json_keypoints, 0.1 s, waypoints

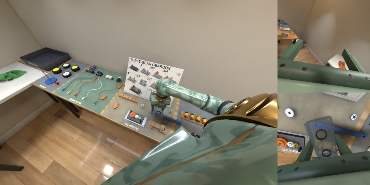R 324 -323 97, -1 1 -100, -50 -87 -1, 58. L 222 634 610, 32 95 -7, 91 -28 29, 110. Base. Head -31 48. Camera 106 -41 640, 57 -34 -75, -52 -85 0
{"right": {"points": [325.5, -324.4, 216.8, 343.8, -288.9, 97.1, 304.7, -356.8, 96.6]}, "left": {"points": [183.8, 520.6, 618.1, 281.2, 615.7, 628.4, 162.3, 652.6, 590.8]}, "base": [0.0, 0.0, 0.000], "head": [-0.546, 0.846]}

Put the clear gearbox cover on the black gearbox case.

{"right": {"points": [346.3, -290.2, 216.8, 352.6, -254.6, 97.2, 337.5, -322.7, 96.5]}, "left": {"points": [183.0, 520.4, 617.5, 280.4, 615.5, 628.0, 161.6, 652.5, 590.4]}, "base": [0.3, 0.3, 0.000], "head": [-0.544, 0.846]}
